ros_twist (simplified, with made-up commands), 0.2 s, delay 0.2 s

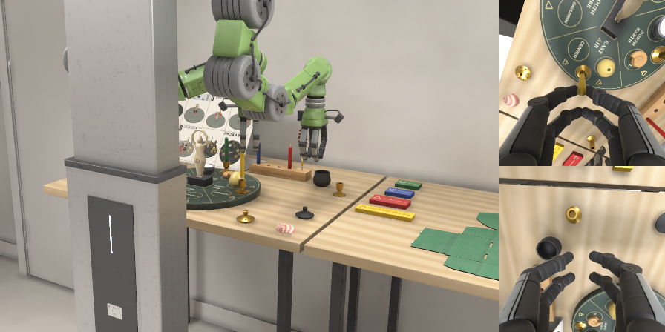R 493 -211 120, 0 0 -100, -100 -7 0, 22, tips 18 -20 147, 18 19 147, -18 19 147, -18 -19 147. L 334 -77 159, 0 0 -100, 87 50 0, 6, tips 18 10 146, 18 -12 146, -18 -5 144, -18 6 144. Base. Camera -1116 -900 563, 84 48 -27, 50 -87 1

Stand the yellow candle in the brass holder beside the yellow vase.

right_twist: {linear: {x: 0.000, y: 0.000, z: 0.000}, angular: {x: 0.00, y: 0.00, z: 0.00}}
right_gripper: {position: 0.023}
right_thumb: {thumb_x: 0.000, thumb_y: 0.000, thumb_z: 0.000}
right_index: {index_x: 0.000, index_y: 0.000, index_z: 0.000}
right_middle: {middle_x: 0.000, middle_y: 0.000, middle_z: 0.000}
right_ring: {ring_x: 0.000, ring_y: 0.000, ring_z: 0.000}
left_twist: {linear: {x: 0.010, y: 0.004, z: -0.004}, angular: {x: 0.00, y: 0.00, z: 0.00}}
left_gripper: {position: 0.000}
left_thumb: {thumb_x: 0.000, thumb_y: 0.000, thumb_z: 0.000}
left_index: {index_x: 0.000, index_y: 0.000, index_z: 0.000}
left_middle: {middle_x: 0.000, middle_y: 0.000, middle_z: 0.000}
left_ring: {ring_x: 0.000, ring_y: 0.000, ring_z: 0.000}
cmd_vel: {linear: {x: 0.000, y: 0.000}, angular: {z: 0.00}}
